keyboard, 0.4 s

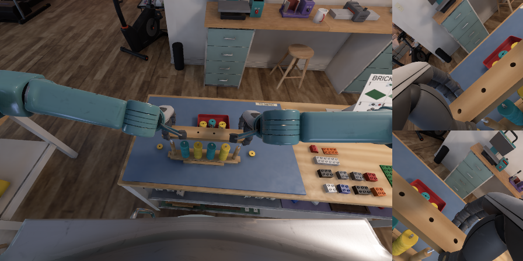R 163 460 291, 0 100 -1, 7 1 100, 41, tips 16 19 124, 24 75 126, 7 75 125. L -93 459 311, 0 100 0, -8 0 -100, 41, tips 15 -18 124, 24 -75 126, 7 -75 125. Base. Head 0 56. Camera 687, 0 83 56, 100 0 0

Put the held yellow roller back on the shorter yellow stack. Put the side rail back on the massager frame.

R> d1 w2 x14 L> r1 w2 x15
